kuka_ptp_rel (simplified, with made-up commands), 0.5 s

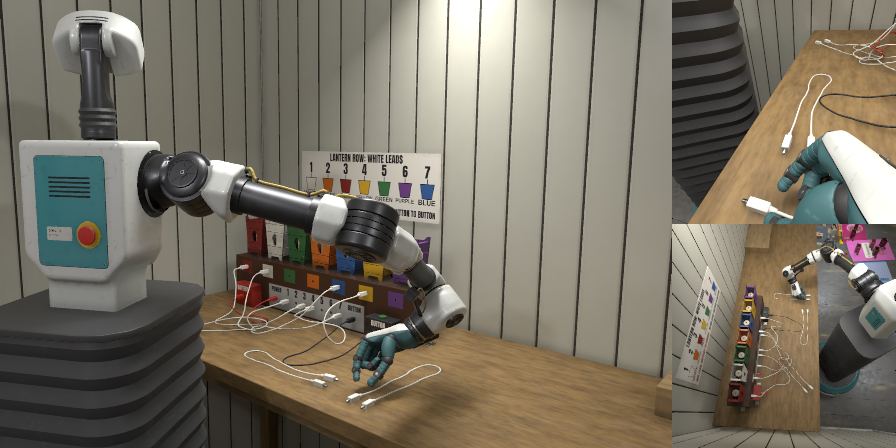R joints -27 78 77 131 -89 -73, 156 -484 41, -56 32 -77, 51 86 -1, 11, tips 15 28 124, 15 66 125, 7 43 74, -10 40 66, -21 39 60. Torso joints 415. Base. Camera -998 -679 530, 97 21 -14, 22 -98 0

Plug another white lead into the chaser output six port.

PTP_REL {A1 -1.08, A2 0.59, A3 0.22, A4 0.83, A5 0.68, A6 -0.59}
GRIP(11.7)
